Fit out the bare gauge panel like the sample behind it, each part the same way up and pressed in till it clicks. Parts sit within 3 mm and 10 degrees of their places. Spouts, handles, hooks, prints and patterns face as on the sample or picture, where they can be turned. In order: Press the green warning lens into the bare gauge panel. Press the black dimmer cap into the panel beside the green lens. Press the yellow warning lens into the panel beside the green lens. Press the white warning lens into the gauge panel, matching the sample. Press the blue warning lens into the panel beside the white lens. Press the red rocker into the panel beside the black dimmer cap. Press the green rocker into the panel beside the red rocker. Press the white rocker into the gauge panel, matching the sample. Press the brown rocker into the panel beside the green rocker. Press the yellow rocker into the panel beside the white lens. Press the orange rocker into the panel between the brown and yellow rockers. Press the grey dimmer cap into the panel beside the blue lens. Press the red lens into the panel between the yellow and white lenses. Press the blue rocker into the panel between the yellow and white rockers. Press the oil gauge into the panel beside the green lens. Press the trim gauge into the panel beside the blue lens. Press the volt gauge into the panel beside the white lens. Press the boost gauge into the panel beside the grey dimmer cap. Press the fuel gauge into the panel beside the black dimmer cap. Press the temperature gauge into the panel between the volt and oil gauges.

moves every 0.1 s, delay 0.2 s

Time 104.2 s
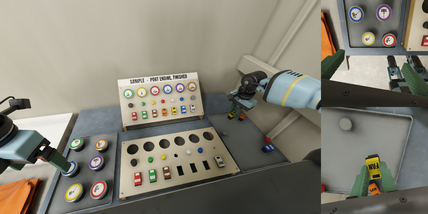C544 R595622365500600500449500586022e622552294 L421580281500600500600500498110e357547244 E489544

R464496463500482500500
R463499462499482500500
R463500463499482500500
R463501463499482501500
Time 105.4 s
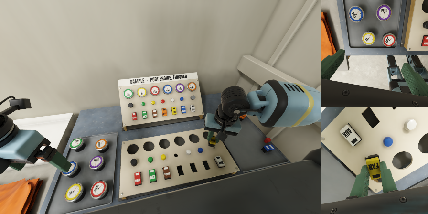C544 R549615318500600500403500522022e622549294 L421581281500600500600500498110e357547245 E489544

R467504467499483500500e471503526
R474508474500484501500e474504521
R483511482500486501500
R492511490499490500500
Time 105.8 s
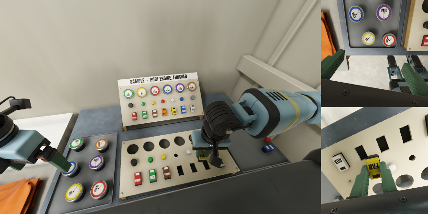C544 R534616302501600500400501496022e610551305 L421581282500600500600500498110e357547245 E489544

R498508497500494500500
hold
R500501501
hold
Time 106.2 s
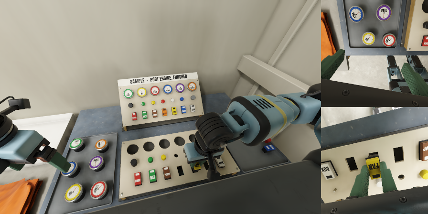C544 R530620297500600500402500480022e605553309 L421580281500600500600500498110e357547244 E489544

hold
R500503499500501500500
R499506499500502500500
R499507500
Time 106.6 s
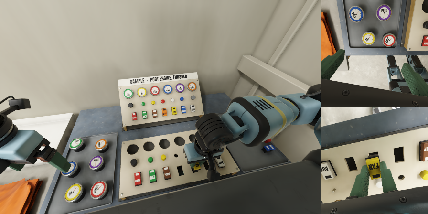C544 R530620297500600500402500480022e605554309 L421580281500600500600500498110e357547244 E489544

R500507500
R501511499
R501516500
R500523500
